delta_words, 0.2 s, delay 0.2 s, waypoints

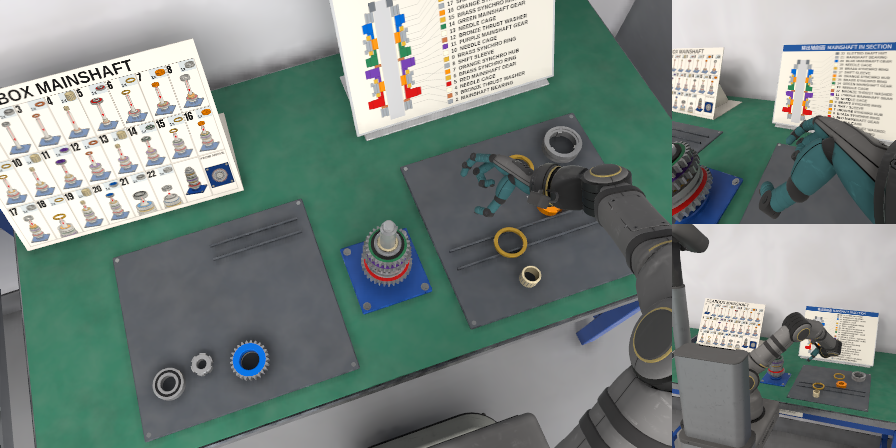R 178 859 447, -69 71 -17, -25 -1 97, 39, tips 13 4 97, 13 75 98, 5 37 62. Base. Camera 983, -5 91 42, 100 5 0

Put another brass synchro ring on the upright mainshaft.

R right 90 down 36 away 58 cw 17 tipright 1 close 1t500500499i500500500m500500499
